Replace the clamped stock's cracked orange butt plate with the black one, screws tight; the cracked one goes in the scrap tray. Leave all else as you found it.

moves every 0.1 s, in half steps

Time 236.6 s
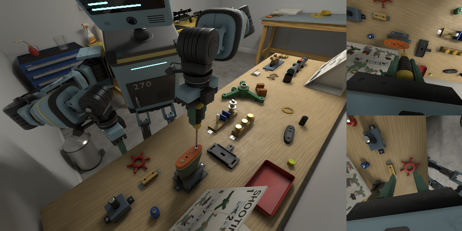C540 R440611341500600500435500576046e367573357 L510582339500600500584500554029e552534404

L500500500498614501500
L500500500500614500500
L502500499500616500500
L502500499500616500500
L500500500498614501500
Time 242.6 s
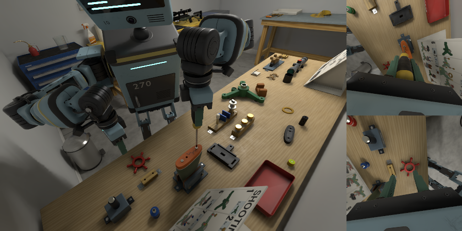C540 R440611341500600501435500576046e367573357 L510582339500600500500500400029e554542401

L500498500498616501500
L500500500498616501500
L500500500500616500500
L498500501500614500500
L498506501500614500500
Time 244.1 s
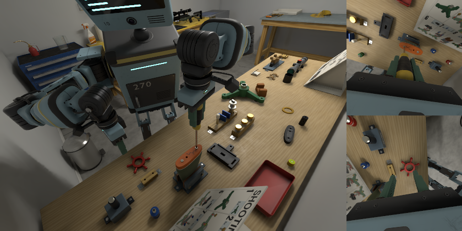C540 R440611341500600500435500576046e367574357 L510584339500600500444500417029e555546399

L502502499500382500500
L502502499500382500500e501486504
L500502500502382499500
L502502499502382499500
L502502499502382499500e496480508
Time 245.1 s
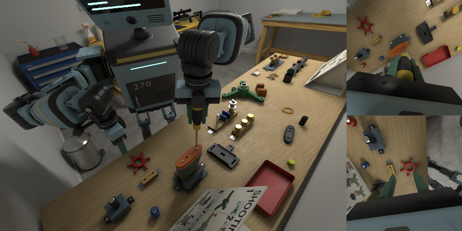C540 R440611341500600500435500576046e367573357 L510584339500600500600500502029e554538402

L500502500502382499500e492482506
L500502500502382499500
L500500500502390499500
L500494500500432500500
L500488500500484500500
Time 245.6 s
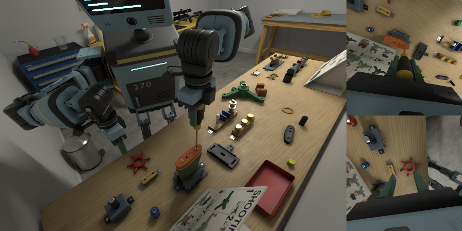C540 R440611341500600500435500576046e367574357 L510583339500600500565500576029e552534404

L495488496500546500500
L488492491500592500500e489510489
L485498487500612500500e486516485
L486498485498616501500e486516485
L487504487498618501500e488520484
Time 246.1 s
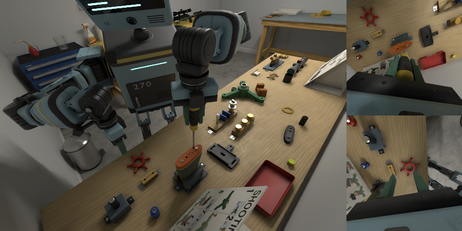C540 R440612341500600501435500576046e367573357 L507582337500600500600500499029e550537401

L487500487497618500500e486516485
L486498488497618500500e485512487
L486500488498616501500
L486506488500618500500
L485500487500618500500
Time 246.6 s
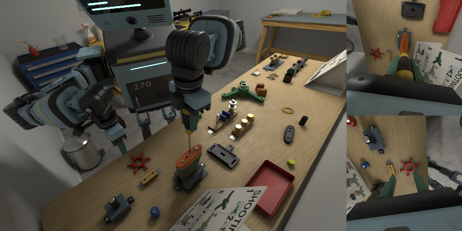C540 R440611341500600500435500576046e367573357 L504582333500600500545500411029e546541397

L483500488500618500500
L486500488498618501500
L486500488497618500500
L486502488497616500500
L484502489500614500500
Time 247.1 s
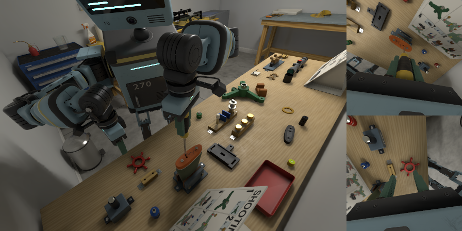C540 R440611341500600500435500576046e367573357 L499582330500600500442500419029e540545394

L487500490500614500500
L487500490500614500500
L487500490498610501500
L491506492498574501500
L498510497499530498500
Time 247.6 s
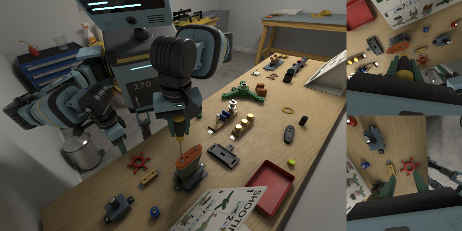C540 R440611341500600500435500576046e367573357 L497583327500600500400500490029e535547392

L500512500
L500512500
hold
hold
hold
L502506499501452502500
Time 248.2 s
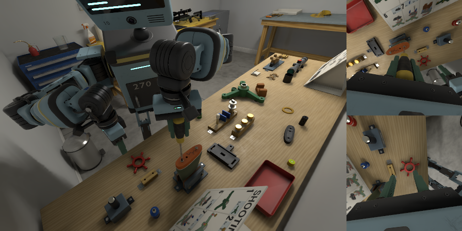C540 R440611341500600500435500576046e367573357 L496584328500600500400500491029e535548392

L500506497501404502500e498490501
L500506497502386499500
L499504498502384499500
L500504500500384500500
L502504499500382500500
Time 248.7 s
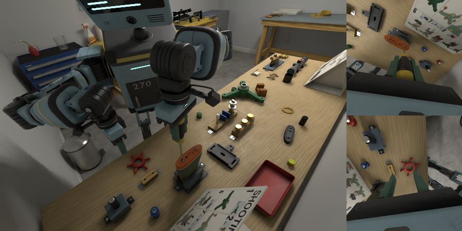C540 R440611341500600500435500576046e367573357 L497585327500600500452500412029e535546392

L502504499500384500500
L500504497502384499500
L502502499502382499500
L502502499500384500500
L500502500500384500500
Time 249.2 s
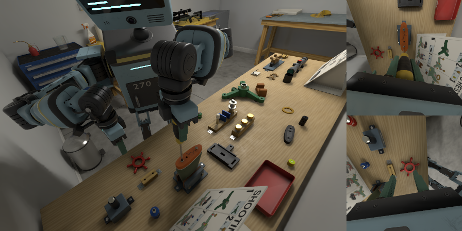C540 R440611341500600500435500576046e367573357 L497585327500600500554500416029e535545393

L500502500502384499500
L500502500502384499500
L500502500502384499500e500486503
L500502500500384500500
L500502500502384499500
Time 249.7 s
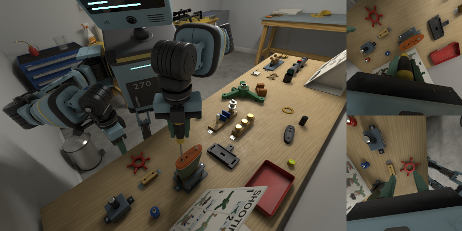C540 R440611341500600500435500576046e367573357 L497585328500600500600500507029e535542394

L500502500502384499500
L500502500502384499500
L500502500500384500500
L500502500500384500500
L500502500500384500500e494482505
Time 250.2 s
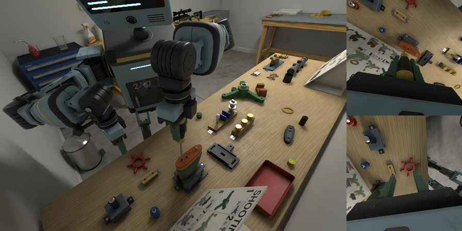C540 R440611341500600500435500576046e367573357 L497585328500600499542501591029e534540395

L499500498502392499500
L499494498502432499500
L500486500500482500500
L500486500498544501500
L501494502498590501500
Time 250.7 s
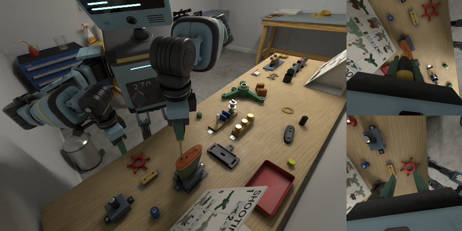C540 R440611341500600500435500576046e367573357 L497583328500600500506500600029e533537395

L500500500500610500500
L502500499500616500500
L500500500499616498500
L500500500497616500500
L500500500498614501500
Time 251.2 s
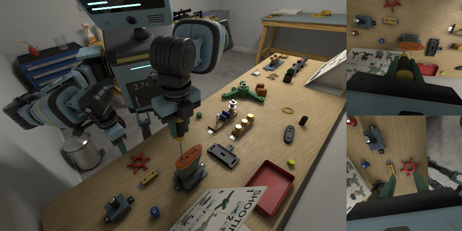C540 R440611341500600500435500576046e367573357 L497583328500600500590500545029e534540394

L502500499500614500500
L502500499500614500500
L499500498498616501500
L500500500498616501500
L500500500500616500500
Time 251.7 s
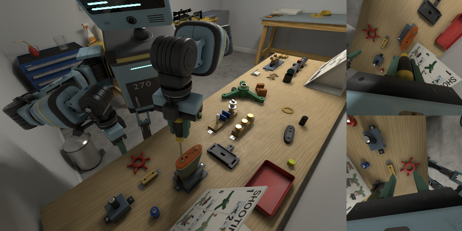C540 R440611341500600500435500576046e367573357 L497583327500600500582500443029e534543393

L500500500500616500500
L497500500498616501500
L500500500497614500500
L500500500498614501500
L500500500500616500500e498500501
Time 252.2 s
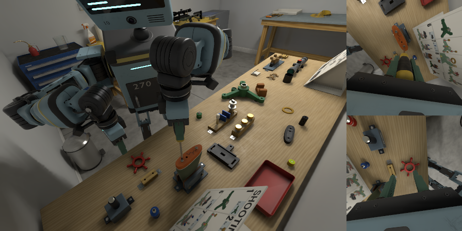C540 R440611341500600500435500576046e367573357 L497583327500600500490500401029e534545392

L498500501500616500500
L498500501500616500500
L500500500498616501500
L500508500498616501500
L501512502499608498500
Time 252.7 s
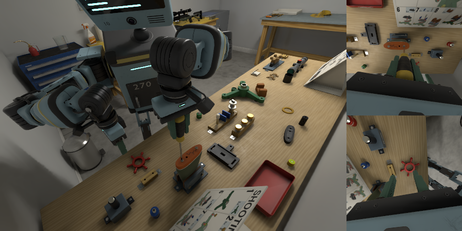C540 R440611341500600500435500576046e367573357 L497583327500600500408500462029e535547392

L500510500500568500500
L500504500500524500500
L500502500
L500500500500500500500
hold
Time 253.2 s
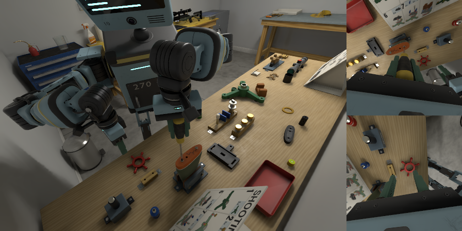C540 R440611341500600500435500576046e367573357 L496584327500600500400500491029e535548392

hold
L500504500
hold
L500506500
hold
hold
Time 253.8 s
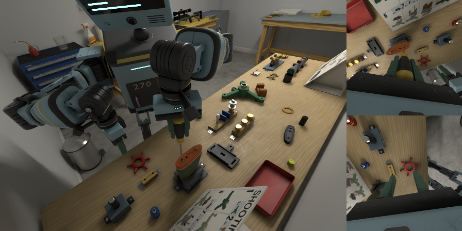C540 R440611341500600500435500576046e367573357 L497584328500600500400500491029e535548392

L502504499500452500500
L502504499502406499500
L500504497502386499500
L502504499502384499500
L500504500500382500500
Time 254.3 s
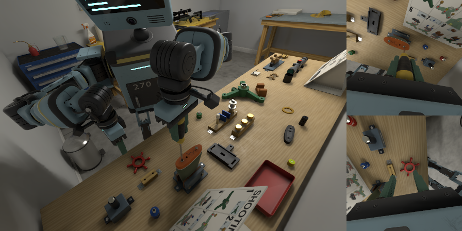C540 R440611341500600500435500576046e367573357 L497584327500600500442500418029e534547392

L500504500500382500500e502488503
L502504499502382499500
L502504499502384499500
L502504499502386499500
L500504500502384499500
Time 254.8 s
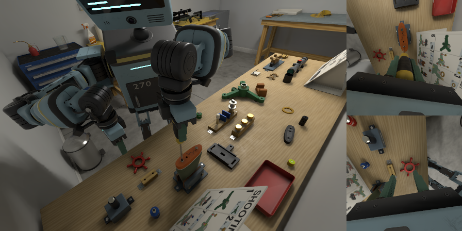C540 R440611341500600500435500576046e367573357 L497584327500600501544501410029e535545393

L500504500502384499500
L500504500500384497500
L500504500502384499500
L502504499500384500500
L500504500500384500500
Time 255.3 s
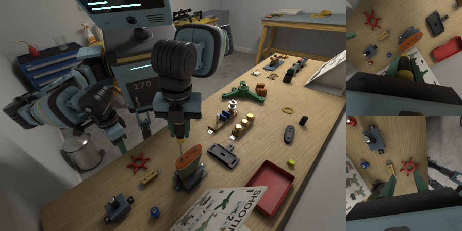C540 R440611341500600500435500576046e367573357 L497584328499600500600501496029e535543393

L500504500502384499500e499486506
Re497504500 L500504500502384499500
L500504500502384499500
L500504500502386499500
L500504500502384499500e492482506
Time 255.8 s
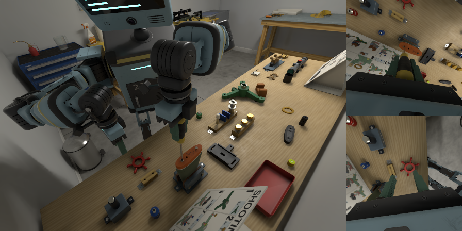C540 R440611341500600500435500576046e367574357 L497584328500600500552500586029e534540394

L500504500502384499500
L499502498502392499500
L499496498502432499500
L500490500500482500500
L500488500498544501500
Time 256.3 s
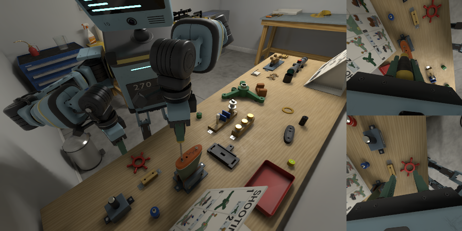C540 R440611341500600500435500576046e367574357 L497583327500600500497500600029e532537395

L501492502498590501500
L500500500500612500500
L500500500499616498500
L500500500497614500500
L500500500498616501500
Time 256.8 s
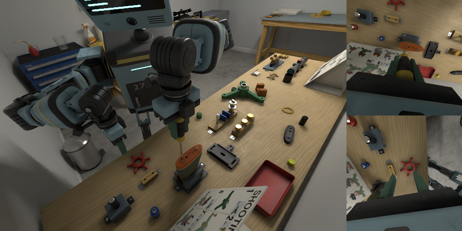C540 R440611341500600500435500576046e367574357 L497583327500600499584500554029e534540394

L500500500500616500500
L500500500500614500500
L500500500498616501500
L502500499498616501500
R500500500 L500500500498614501500
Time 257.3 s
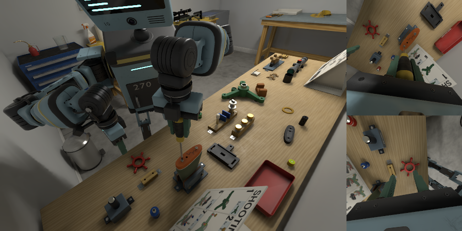C540 R440611341500600500435500576046e367574357 L497583327500600500588500452029e534543393

L500500500499614498500
L500500500499616498500e499502498
L499500498500616500500
L499500498498616501500
L500502500498616501500
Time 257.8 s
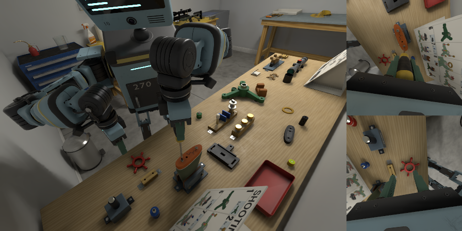C540 R440611341500600500435500576046e367574357 L497583327500600500500500400029e534545393

L500500500500616500500
L500500500500616500500
L498500501500614500500
L498502501498614501500
L500508500498616501500
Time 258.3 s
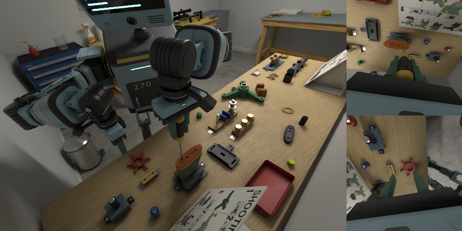C540 R440611341500600500435500576046e367574357 L496583327500600500412500452029e534547392

L501512502500608500500
L501508502499568498500
L500506500500526500500
hold
hold
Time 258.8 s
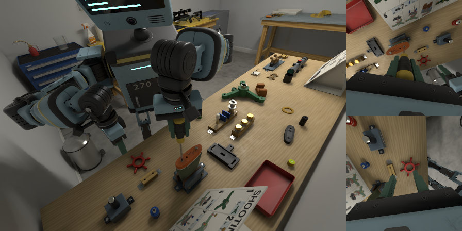C540 R440611341500600500435500576046e367574357 L497584327500600500400500491029e535548392

L500504500500452500500
L500504500502404499500e501492504
L499504498502384499500
L500504497502382499500
L502504499502382499500
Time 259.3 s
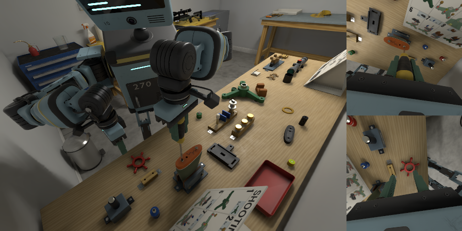C540 R440611341500600500435500576046e367574357 L497584327500600500442500418029e534547392

L502504499500382500500
L500504500500382500500
L502504499502382499500
L502504499502382499500
L500504500502382499500
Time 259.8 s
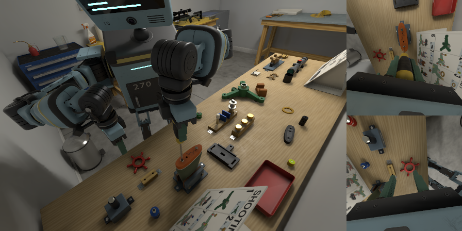C540 R440611341500600500435500576046e367574357 L497584327500600500544501410029e535545392

L500504500502382499500e501486504
L500504500502384499500
L500504500502382499500
L500504500502382499500
L500504500502382499500
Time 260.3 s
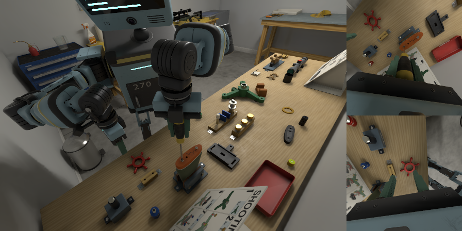C540 R440611341500600500435500576046e367574357 L497584328500600500600500496029e535542394

L500504500502382499500
L500504500502382499500
L500504500502382499500
L500504500502382499500
L500504500502384499500
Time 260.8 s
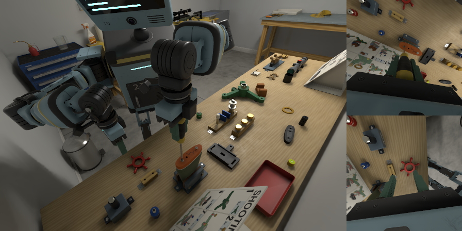C540 R440611341500600500435500576046e367574357 L497584328500600500552500586029e534540394

L500504500502382499500
L500502500502390499500e493484508
L500496500500430500500
L500490500500482500500
L500488500500544500500
